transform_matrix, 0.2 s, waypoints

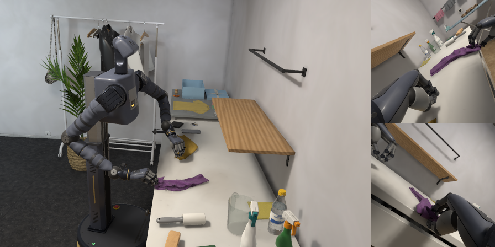R 310 -230 116, 71 12 -69, 68 12 73, 12, tips 15 34 125, 21 61 126, 4 62 126, -12 59 121, -28 61 109. L 381 57 158, 27 -29 -92, -62 68 -39, 0, tips 11 -42 122, 22 -48 125, 3 -51 126, -13 -51 122, -27 -53 109. Base. Camera 683 -1699 1042, -14 93 -35, 98 17 6
right matrix: -0.171 0.678 0.715 0.310 0.985 0.120 0.122 -0.230 -0.003 0.725 -0.689 0.116; gripper: 0.012; thumb: 0.015 0.034 0.125; index: 0.021 0.061 0.126; middle: 0.004 0.062 0.126; ring: -0.012 0.059 0.121; little: -0.028 0.061 0.109
left matrix: -0.738 -0.620 0.265 0.381 -0.675 0.678 -0.292 0.057 0.001 -0.394 -0.919 0.158; gripper: 0.000; thumb: 0.011 -0.042 0.122; index: 0.022 -0.048 0.125; middle: 0.003 -0.051 0.126; ring: -0.013 -0.051 0.122; little: -0.027 -0.053 0.109
base: 0.000 0.000 0.000

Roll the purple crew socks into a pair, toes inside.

right matrix: -0.171 0.719 0.673 0.310 0.985 0.128 0.114 -0.230 -0.004 0.683 -0.731 0.118; gripper: 0.000; thumb: 0.018 0.060 0.114; index: 0.020 0.045 0.120; middle: 0.005 0.054 0.122; ring: -0.012 0.054 0.122; little: -0.028 0.056 0.109
left matrix: -0.738 -0.620 0.266 0.381 -0.674 0.678 -0.291 0.057 0.000 -0.394 -0.919 0.158; thumb: 0.011 -0.043 0.121; middle: 0.004 -0.049 0.125
